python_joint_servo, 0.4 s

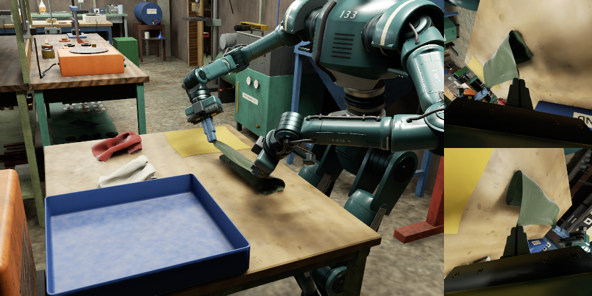R joints 42 51 -57 100 96 -62 165, 430 -133 82, -2 67 -74, -72 51 47, 2. L joints 46 54 -68 107 95 -54 170, 403 119 78, 0 -66 -75, 73 51 -46, 1. Torso joints 434. Base. Camera 873 958 518, -37 -85 -37, -92 40 2
right.servo_j([0.727, 0.882, -1.001, 1.745, 1.675, -1.089, 2.888])
right.gripper.move(0.002)
left.servo_j([0.808, 0.950, -1.184, 1.863, 1.664, -0.943, 2.960])
left.gripper.move(0.001)
torso.move(0.434)
base.move(0.000, 0.000, 0.000)

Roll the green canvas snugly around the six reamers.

right.servo_j([0.719, 0.843, -1.015, 1.670, 1.669, -1.075, 2.968])
right.gripper.move(0.000)
left.servo_j([1.001, 0.938, -1.460, 1.791, 1.783, -0.811, 3.011])
left.gripper.move(0.000)
